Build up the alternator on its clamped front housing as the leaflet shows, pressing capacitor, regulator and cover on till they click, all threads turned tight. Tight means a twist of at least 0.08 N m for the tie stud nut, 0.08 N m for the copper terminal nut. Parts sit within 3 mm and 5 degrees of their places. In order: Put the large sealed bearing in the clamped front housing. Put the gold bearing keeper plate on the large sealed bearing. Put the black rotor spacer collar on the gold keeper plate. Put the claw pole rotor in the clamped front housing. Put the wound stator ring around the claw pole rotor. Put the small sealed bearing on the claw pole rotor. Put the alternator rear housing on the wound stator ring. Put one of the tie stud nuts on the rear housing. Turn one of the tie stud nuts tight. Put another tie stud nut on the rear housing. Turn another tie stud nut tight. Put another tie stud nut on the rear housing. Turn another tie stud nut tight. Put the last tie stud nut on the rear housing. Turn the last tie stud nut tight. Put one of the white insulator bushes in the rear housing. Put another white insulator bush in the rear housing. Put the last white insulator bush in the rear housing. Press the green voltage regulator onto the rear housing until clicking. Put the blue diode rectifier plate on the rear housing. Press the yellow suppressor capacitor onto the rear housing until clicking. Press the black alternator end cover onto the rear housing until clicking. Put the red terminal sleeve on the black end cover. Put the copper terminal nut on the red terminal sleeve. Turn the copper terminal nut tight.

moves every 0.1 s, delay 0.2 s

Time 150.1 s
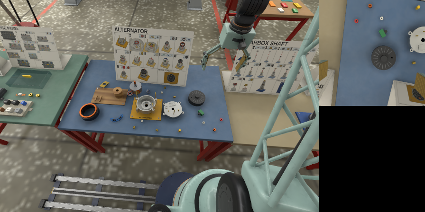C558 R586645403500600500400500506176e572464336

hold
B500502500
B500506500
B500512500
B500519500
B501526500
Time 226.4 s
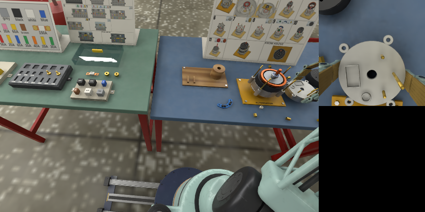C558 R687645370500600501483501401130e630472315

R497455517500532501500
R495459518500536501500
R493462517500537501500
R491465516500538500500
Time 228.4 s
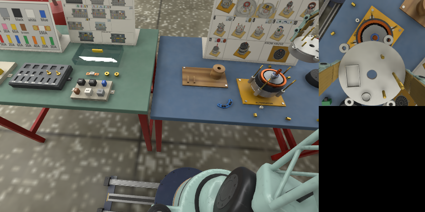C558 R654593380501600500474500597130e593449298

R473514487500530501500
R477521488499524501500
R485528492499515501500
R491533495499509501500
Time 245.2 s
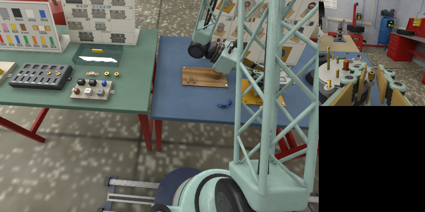C558 R622618364589523462461500408024e548485361

R503496498510499522500
R503498498510497523500
R503499498509494524500
R502499498509490525500
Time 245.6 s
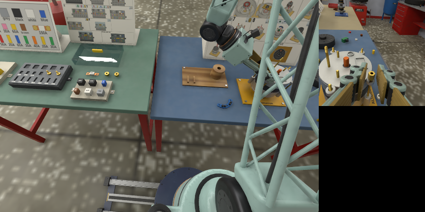C558 R623617364579552468462500407024e556466340

R502499499509487525500
R501499499507485525500
R501500499506484525500
R501500499504486523500
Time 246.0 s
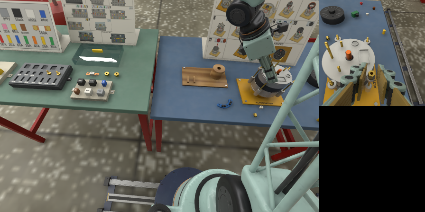C558 R624617363560578486479499402024e564450313

R501499499503488519500
R501500501502490517500
R501500499501491516500
R502501499501492515500
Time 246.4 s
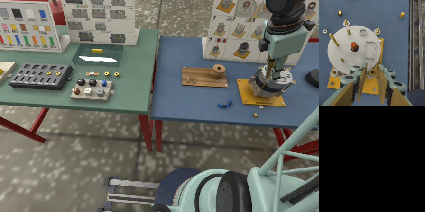C558 R624616363538592498497499400024e571444297

R501501499500493515500
R502500499499494515500
R502501500499495516500
R502501500499496515500
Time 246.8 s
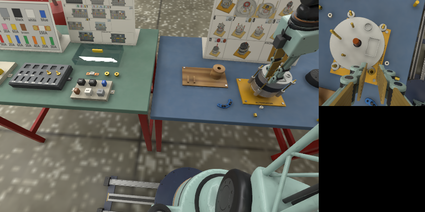C558 R625616363518598501508499400024e577443293

R501501500499498513500
R500501501499499508500
hold
hold
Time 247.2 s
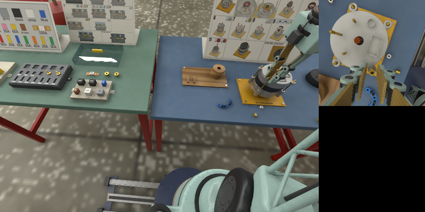C558 R625617363501600500512500401024e584445294

hold
hold
R499500499500500500485
hold
hold
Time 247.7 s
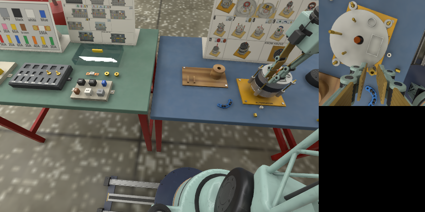C558 R625617363500600500512500401024e584445294

hold
hold
hold
hold
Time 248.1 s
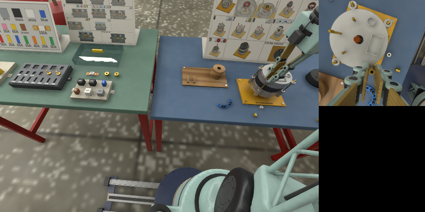C558 R625617363500600500512500401012e584445294

hold
R500500500500517500500
R500500500500534500500
R500499500500542500500
R500499500500541500500
R500499500500541500500
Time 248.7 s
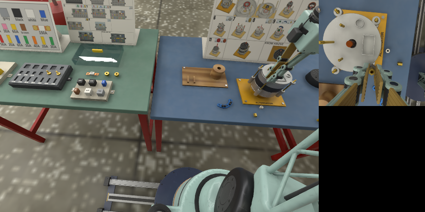C558 R625617363500600500473500404012e584445294

R500499500500541500500
R500499499500541500500
R500499499500541500500
R500499499500542500500
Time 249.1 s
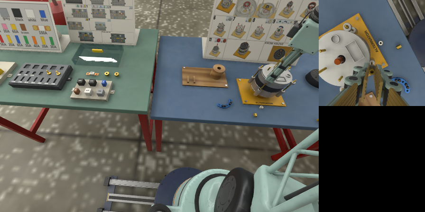C558 R625617363500600500423500436012e584445294

R500499499500542500500
R500499499500541500500
R500499499500541500500
R500499499500541500500
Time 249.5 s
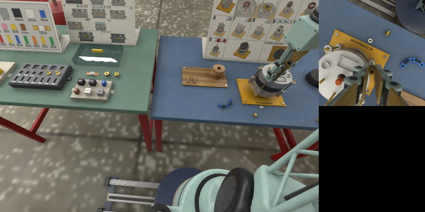C558 R625617363500600500400500492012e584445294

R500499499500541500500
R499499499500541501500
R499499499500542501500
R499499499500542500500
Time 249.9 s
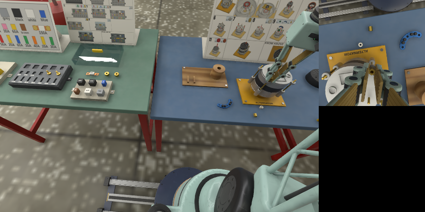C558 R625617363500600500413500550012e584445294

R499499499499541500500
R499499499500541501500
R499499500500541501500
R499499500500541500500
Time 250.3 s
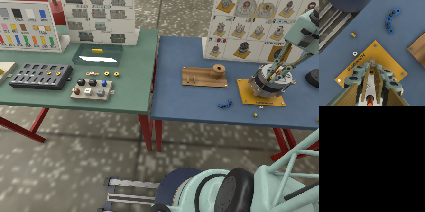C558 R625617363500600500458500591012e584445294

R499499500500541500500
R499499500500542501500
R499499500500542501500
R499499500500541500500
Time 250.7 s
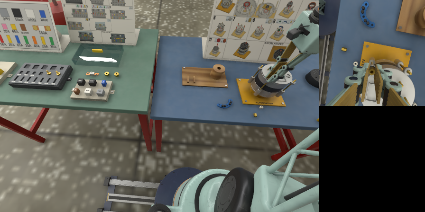C558 R625617363500600500517500599012e584445294

R499499500501541500500
R499499500500541500500
R499499500500541501500
R499499500500542500500
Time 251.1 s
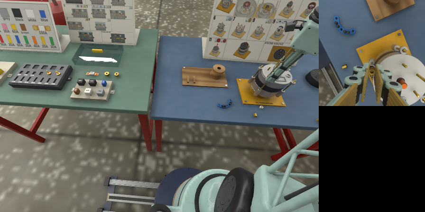C558 R625617363500600500570500571012e584445294

R499499500501541500500
R499499501500541500500
R499499501500541500500
R500499501500542500500
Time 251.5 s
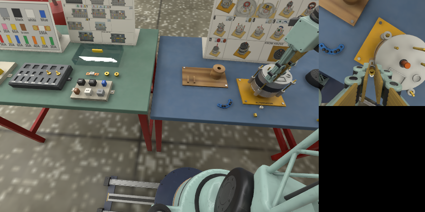C558 R625617363500600499598500518012e584445294

R500499500501536500510
R500499500501521500508
hold
hold
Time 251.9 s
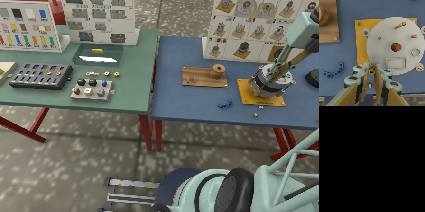C558 R625616363500600500595500469020e584445294

R500500500500494500500
R500500500500479500500
R500500500500465500500
R500500500500459500500
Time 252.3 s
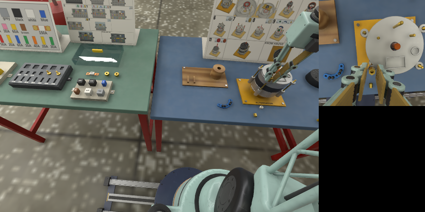C558 R625616363500600500598500482020e584445294

R500500500500458500500
R500500500500457500500
R500500500500457500500
R500500500500458500500
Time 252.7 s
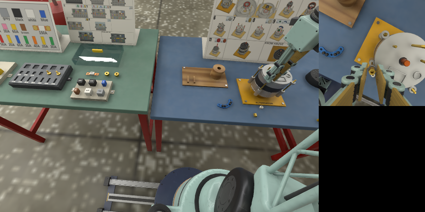C558 R625616363500600500591500542020e584445294

R500500500500458500500
R500500500500458500500
R500500500500458500500
R500500500500458500500
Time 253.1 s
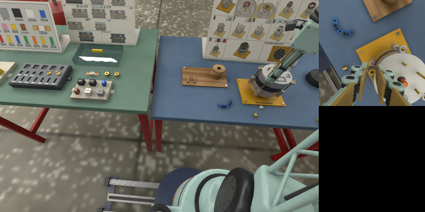C558 R625616363500600500550500587020e584445294

R500500500500458500500
R500500500500458500500
R500500500500458500500
R500500501500458500500
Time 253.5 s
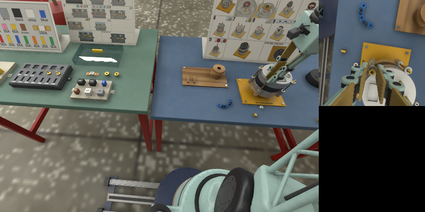C558 R625616363500600500490500600020e584445294

R500500501499458500500
R500500500499458500500
R500500500500458500500
R500500499500458500500
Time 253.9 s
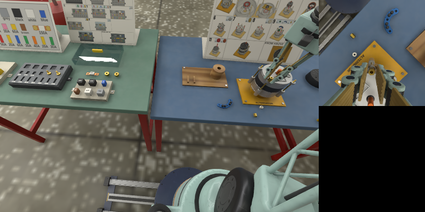C558 R625616363500600499434500575020e584445294

R500500500500458500500
R500500500500458500500
R500500500500458500500
R500500500500458500500
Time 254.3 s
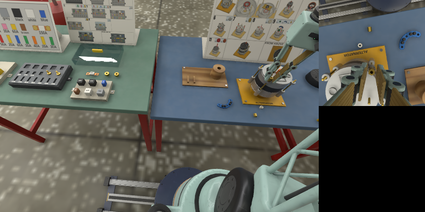C558 R625616363500600500403500523020e584445294

R500500500500458500500
R500500500500458500500
R500500500500458500500
R500500500500458500500
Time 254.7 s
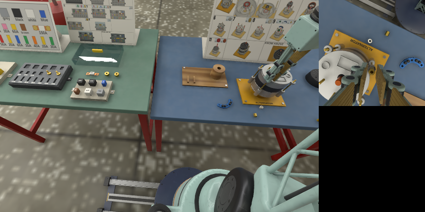C558 R625616363500600500407500462020e584445294

R500500500500458500500
R500500500500458500500
R500500500500458500500
R500500500500458500500
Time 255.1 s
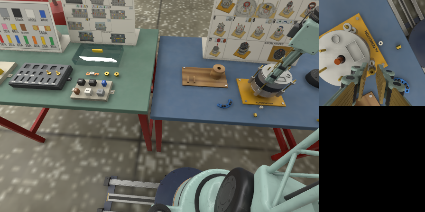C558 R625617363500600500446500416020e584445294

R500500500500458500500
R500500500500458500500
R500500500500466500500
R500500500500482500500
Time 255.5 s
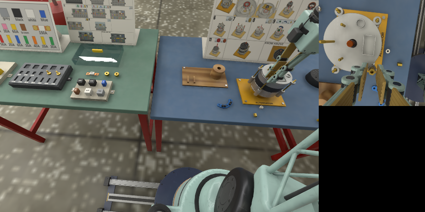C558 R625617363500600500505500400020e584445294

R500500500500495500500
hold
R500500500500500500488
hold
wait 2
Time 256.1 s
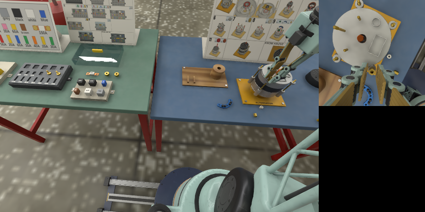C558 R625617363500600500522500402020e584445294

hold
hold
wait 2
R500500500500517500500
R500500500500535500500
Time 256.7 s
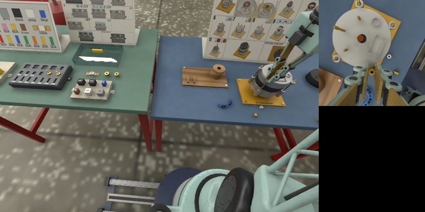C558 R625617363500600500522500402012e584445294

R500500500500542500500
R500500500500542500500
R500500500500542500500
R500499500500542500500
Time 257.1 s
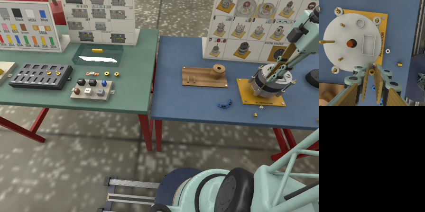C558 R625617363500600500475500403012e584445294

R500499500500542500500
R500499500500542500500
R500499500500542500500
R500499500500542500500
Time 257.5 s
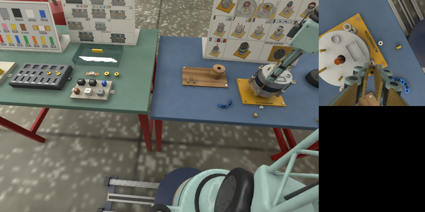C558 R625617363500600499423500436012e584445294

R500499500500542500500
R500499499500542500500
R500499499500543500500
R499499499500542500500
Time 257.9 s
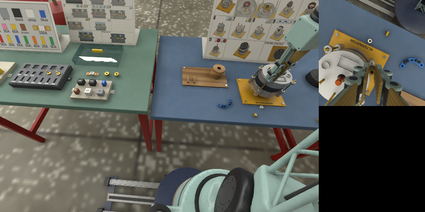C558 R625617363500600499400500492012e584445294

R499499500500542500500
R499499500500542500500
R500499500500542500500
R500499500500542500500
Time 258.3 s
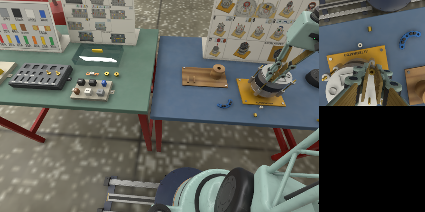C558 R625617363500600500415500552012e584445294

R499499500500542500500
R499499500500542500500
R499499500500542500500
R499499500500542501500
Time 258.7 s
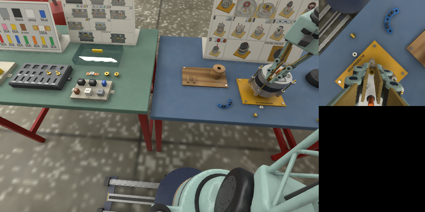C558 R625617363500600500461500592012e584445294

R499499500500542501500
R499499500500542500500
R499499500500542500500
R499499500500542500500
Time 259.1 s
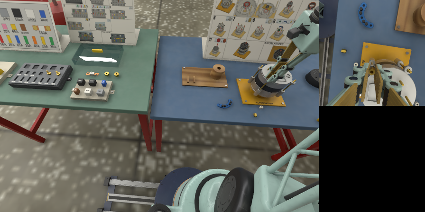C558 R625617363500600500521500598012e584445294

R499499500500542501500
R499499500500542500500
R499499500501542500500
R499499500501542500500
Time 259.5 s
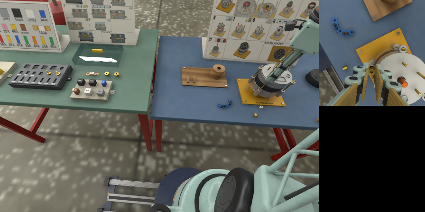C558 R625617363500600499574500567012e584445294

R500499500500542501500
R500499500500542501500
R499499500500542500500
R499499500500537499510
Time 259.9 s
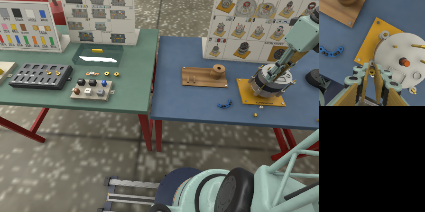C558 R625617363500600500599500512012e584445294

R499499500500522500508
hold
hold
R501500501500494500500
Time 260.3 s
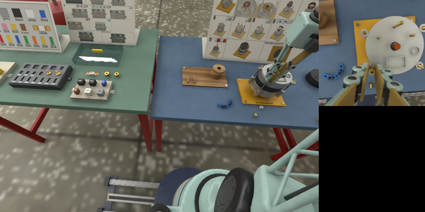C558 R625616363500600500595500469022e584445294

R500500500500479500500
R500500500500465500500
R500500500500458500500
R500500500500457500500
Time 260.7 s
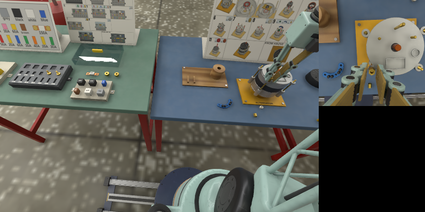C558 R625616363500600500600500496020e584445294

R500500500500458500500
R500500500500458500500
R500500500500458500500
R500500500500458500500
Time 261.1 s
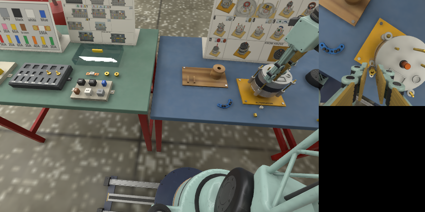C558 R625616363500600500588500548020e584445294

R500500500500458500500
R500500500500458500500
R500500500500458500500
R500500500500458500500
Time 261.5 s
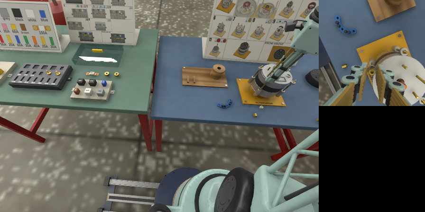C558 R625616363500600500543500590020e584445294

R500500500500458500500
R500500500500458500500
R500500500500458500500
R500500500500458500500
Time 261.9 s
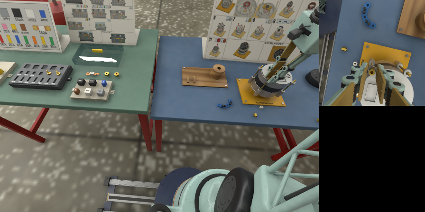C558 R625616363500600500483500598020e584445294

R500500500500458500500
R500500500500457500500
R500500500500458500500
R500500500500458500500
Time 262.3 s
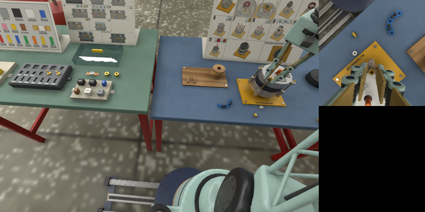C558 R625616363500600500429499570020e584445294

R500500500500458499500
R500500500500458499500
R500500500500458500500
R501500500500458500500
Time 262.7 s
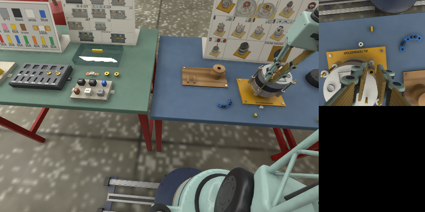C558 R625616363500600500401500515020e584445294

R500500500500458500500
R500500500500458500500
R500500500500458500500
R500500500500458500500
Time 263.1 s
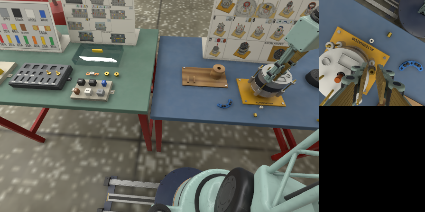C558 R625616363500600500411500455020e584445294

R500500500500458500500
R500500500500458500500
R500500500500458500500
R500500500500458500500
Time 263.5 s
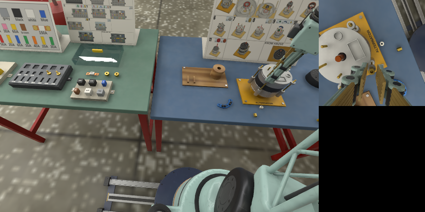C558 R625617363500600500454500411020e584445294

R500500500500458500500
R500500500500466500500
R500500500500482500500
R500500500
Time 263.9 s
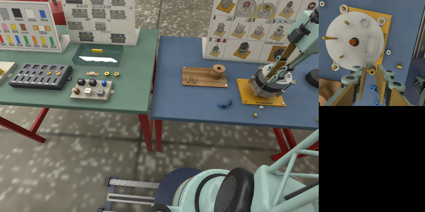C558 R625616363500600500513500401020e584445294

hold
R500500500500501500488
R500500500
R500500500500500500500
